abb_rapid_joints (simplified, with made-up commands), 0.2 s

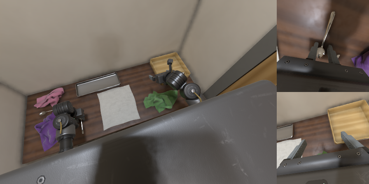R joints -8 19 -5 119 -16 -63 33, 493 -300 187, 72 0 -70, -1 -100 0, 110. L joints 4 0 1 86 1 -90 -1, 437 272 16, 0 0 -100, -2 100 0, 30. Torso joints 945. Base. Camera 110 -22 821, 43 -16 -89, -34 -94 0
T_ROB_R: MoveAbsJ [-7.7,19.3,-4.9,119.1,-15.9,-62.7,33.1], v10, fine, tool0;
T_ROB_R: g_MoveTo 110.0;
T_ROB_L: MoveAbsJ [4.1,0.3,1.2,86.1,1.2,-90.4,-1.4], v10, fine, tool0;
T_ROB_L: g_MoveTo 30.2;
Set_torso [944.6];
Set_base [0.0,0.0,0.0];

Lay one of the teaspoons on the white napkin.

T_ROB_L: MoveAbsJ [4.2,0.3,1.2,85.4,1.2,-89.8,-1.4], v20, fine, tool0;
